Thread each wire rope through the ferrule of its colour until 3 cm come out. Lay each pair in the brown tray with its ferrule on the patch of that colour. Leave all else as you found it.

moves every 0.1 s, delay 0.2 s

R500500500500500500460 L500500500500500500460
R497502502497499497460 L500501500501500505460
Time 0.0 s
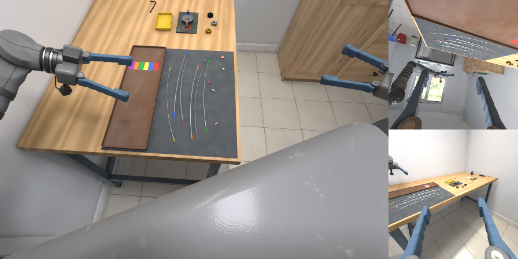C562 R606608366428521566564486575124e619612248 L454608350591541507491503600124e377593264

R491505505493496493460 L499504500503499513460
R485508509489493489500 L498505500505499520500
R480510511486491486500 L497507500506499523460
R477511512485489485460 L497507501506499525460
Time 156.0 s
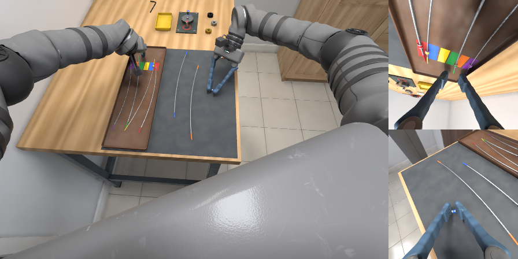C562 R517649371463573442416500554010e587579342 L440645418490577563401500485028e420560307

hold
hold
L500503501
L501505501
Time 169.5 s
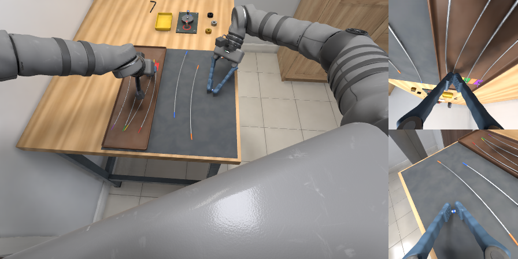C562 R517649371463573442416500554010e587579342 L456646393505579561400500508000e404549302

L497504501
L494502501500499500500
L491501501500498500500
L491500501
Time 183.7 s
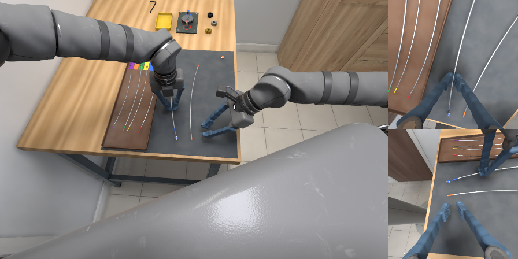C562 R509644326438578494491500600018e629575309 L479650353499600502599500513002e423542308

hold
L502500498500502500500
L503501496499503500500
L505501495499504500500
L505501495
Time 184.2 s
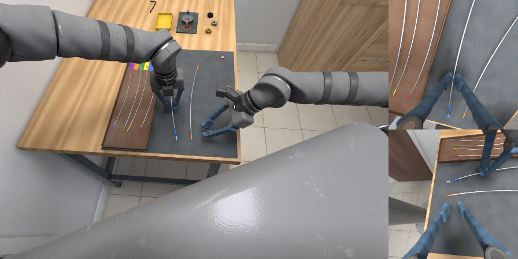C562 R509644326438578494491500600018e629575309 L480650353499600502599500512002e423542308

L504501496499503499500
hold
hold
L500500499500500500500
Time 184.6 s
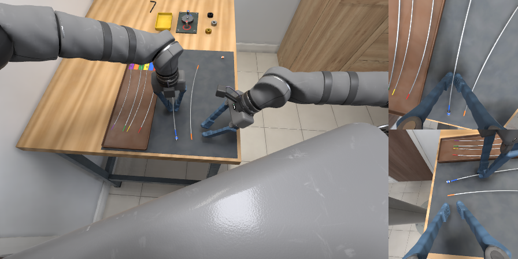C562 R509644326438578494491500600018e629575309 L481651352500600501600500508002e423543308

hold
L500500500
hold
L501500500
L501500498
L501500497
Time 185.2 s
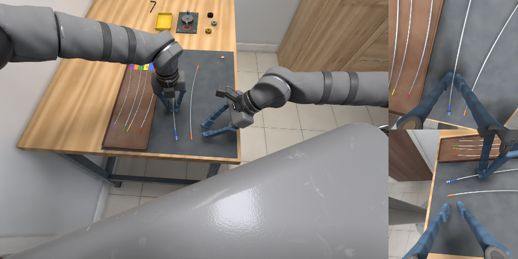C562 R509644326438578494491500600018e629575309 L481651352500600501600500509002e423543308

L501500496
L501500495
L501500494
L501500493
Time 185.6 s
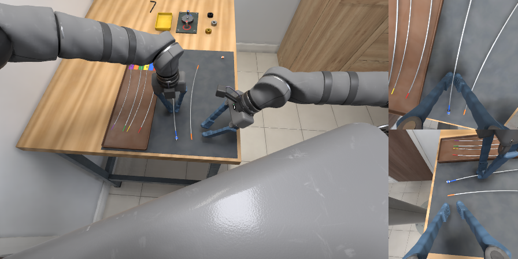C562 R509644326438578494491500600018e629575309 L481651350500600501600500509002e423542308

L501500492
L502500489
L503500485
L503500482
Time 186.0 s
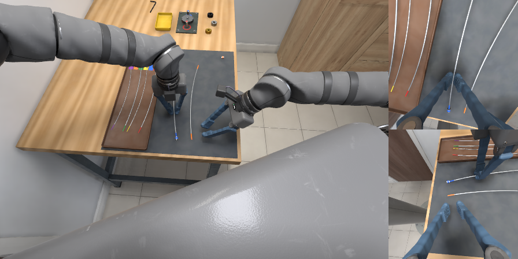C562 R509644326438578494491500600018e629575309 L482651348500600501600500508002e423542308

L503501479
L503501477
L503501477
L503500481
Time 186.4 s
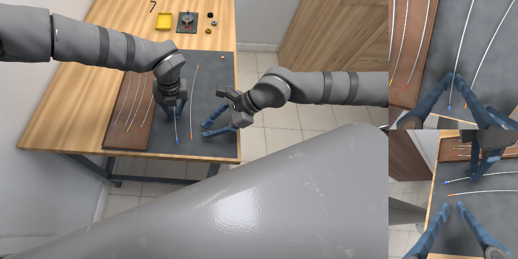C562 R509644326438578494491500600018e629575309 L483651342500600501600500509002e421540307

L502500487
L501499492
L500498496
L500497498
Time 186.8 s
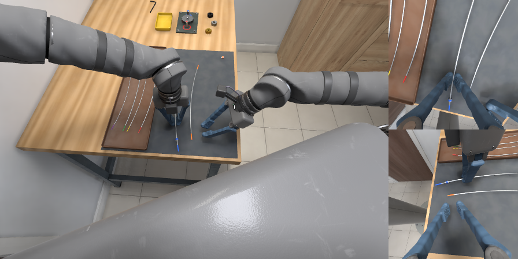C562 R509644326438578494491500600018e629575309 L483651337500600501600500508002e421539307

hold
hold
hold
hold
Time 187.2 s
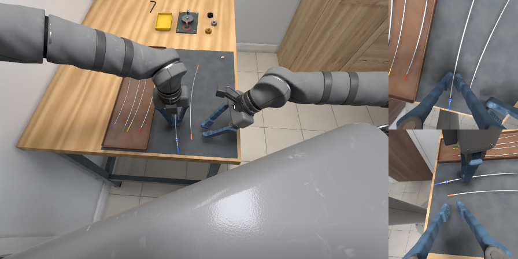C562 R509644326438578494491500600018e629575309 L483650337500600501600500508002e420539307

hold
hold
hold
hold
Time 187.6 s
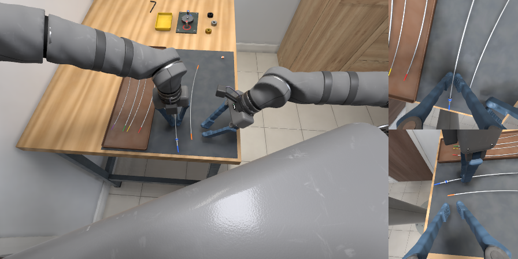C562 R509644326438578494491500600018e629575309 L483650337500600501600500509002e420539307

hold
hold
hold
hold
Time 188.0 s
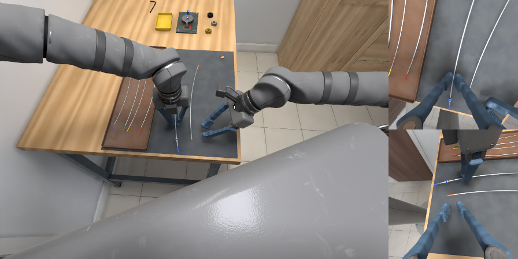C562 R509644326438578494491500600018e629575309 L483650337500600501600500509002e420539307

hold
hold
hold
hold
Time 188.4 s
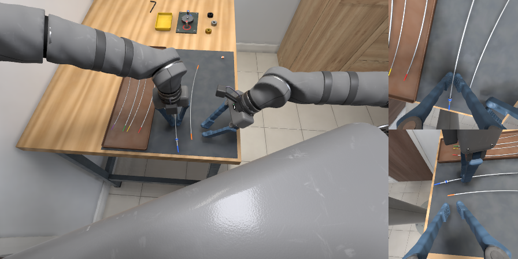C562 R509644326438578494491500600018e629575309 L483650337500600501600500509002e420539307

hold
hold
hold
hold
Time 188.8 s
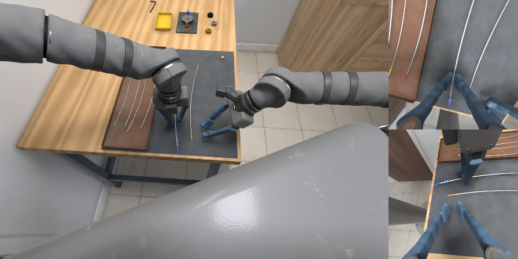C562 R509644326438578494491500600018e629575309 L483650337500600501600500508002e420539307

hold
hold
hold
hold
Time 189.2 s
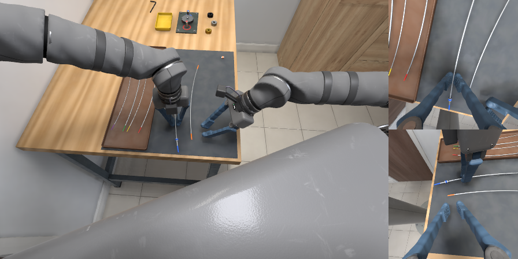C562 R509644326438578494491500600018e629575309 L483650337500600501600500508002e420539307

hold
L500502500
L500503500
hold
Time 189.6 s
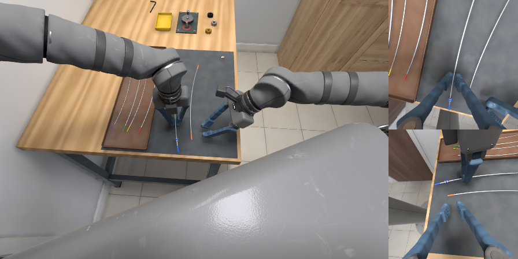C562 R509644326438578494491500600018e629575309 L483650337500600501600500509002e420539307

hold
L501501499
L501501497
hold
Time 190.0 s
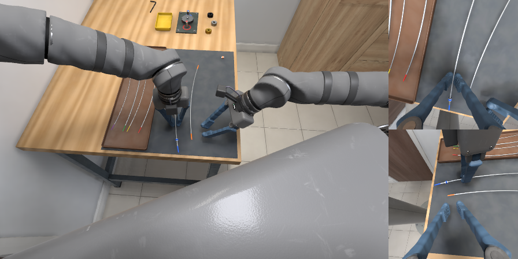C562 R509644326438578494491500600018e629575309 L484651337500600501600500509002e420539307

L500500497
L500498498
L500497499
L500497500
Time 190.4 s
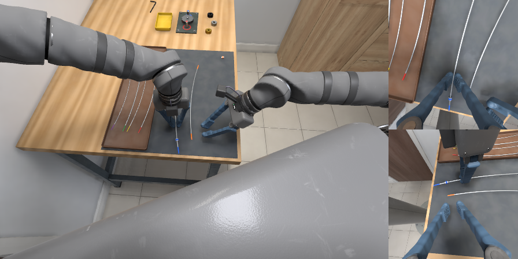C562 R509644326438578494491500600018e629575309 L484651336500600501600500508002e420539307

hold
hold
hold
hold
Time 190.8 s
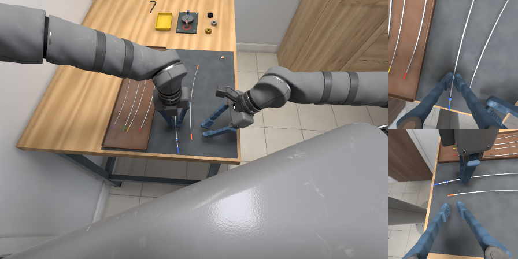C562 R509644326438578494491500600018e629575309 L484650336500600501600500508002e420539307

hold
hold
hold
hold
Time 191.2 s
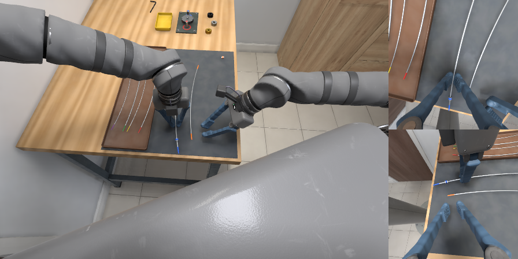C562 R509644326438578494491500600018e629575309 L484650336500600501600500509002e420539307

hold
hold
R501500505 L500495500495500500500
R502500509499501501500 L500489500491500499500
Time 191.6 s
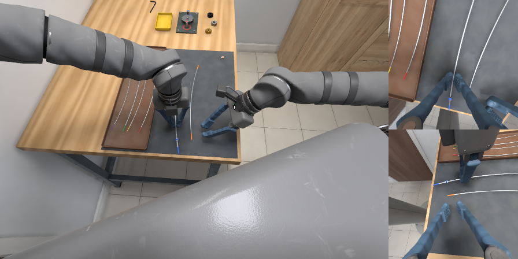C562 R509644326438578494491500600018e629575309 L484650336500600501600500509002e420539307

R503500515496504504500 L502476502490500499500
R504499519493508506500 L505463505
R505499522490511508500 L509451511
R505498523489513509500 L512445516
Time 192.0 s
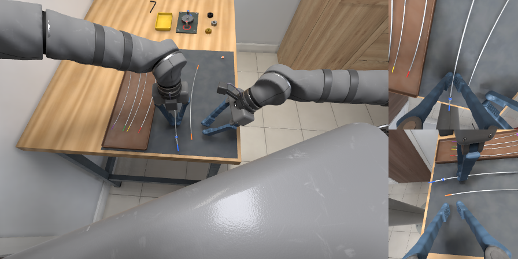C562 R509644329435576494494503600018e629574309 L484645336501600493600500509002e420537307

R505499524489514509500 L512449517
R505499524489514509500 L511457515499499500500
R505499524488513508500 L507472510499492500500
R505499524488513507500 L502484507500484500500
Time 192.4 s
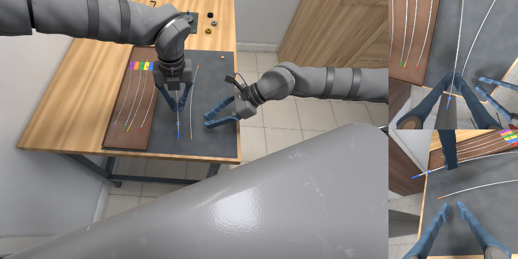C562 R511644337427568495509517598018e631572308 L488627342501600492600500509002e423528306

R505499524488513506500 L499494504500478500500
R505499524489513505500 L497498505500474500500
R506499523489512503500 L496500506500473500500
R506499523489512503500 L494500507500473500500
